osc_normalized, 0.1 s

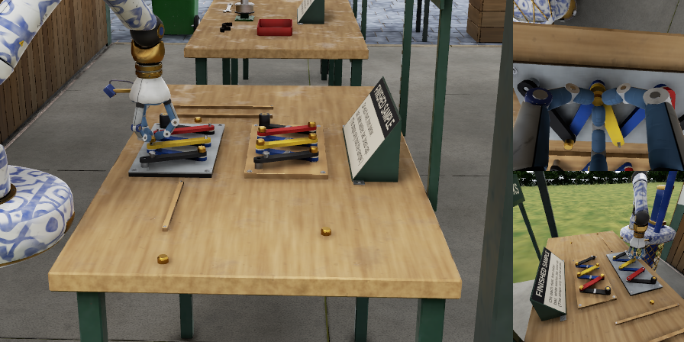R 321 433 903, 0 0 -100, 44 90 0, 13, tips 0 -15 133, 12 7 132, -12 7 132. Base. Camera 637 -1426 1491, -4 94 -34, 100 4 0

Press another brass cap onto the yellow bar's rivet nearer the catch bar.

[0.001, 0.000, -0.015, 0.000, 0.000, 0.000, 1.00, 0.000, 0.000, 0.000, 0.000, 0.000, 0.000, 0.000, 0.000, 0.000, 0.000, 0.000, 0.000]
